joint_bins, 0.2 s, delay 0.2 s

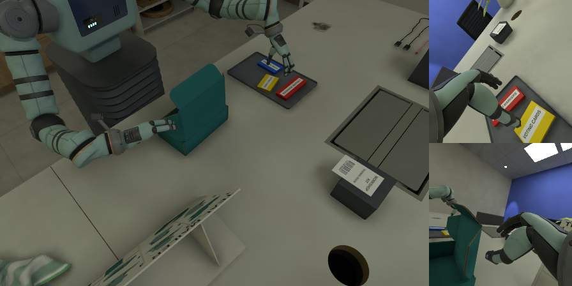R joints 30 23 8 97 112 -81 3, 535 -153 933, 1 79 -61, 72 42 56, 43, tips 12 11 104, 18 67 105, 4 67 105. L joints 37 47 -7 93 72 -91 37, 588 344 862, -1 0 -100, -99 14 1, 74, tips 12 4 105, 18 -82 106, 4 -83 106. Torso joints 207. Base. Camera 953 -413 1470, -41 45 -79, 76 65 -3

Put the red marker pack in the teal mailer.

128 128 128 128 128 128 128 137 128 128 128 128 128 128 128 128 128 136 124 127 101 123 143 108 233 128 128 128 128 128 128 128 128 128 128 128 128 128
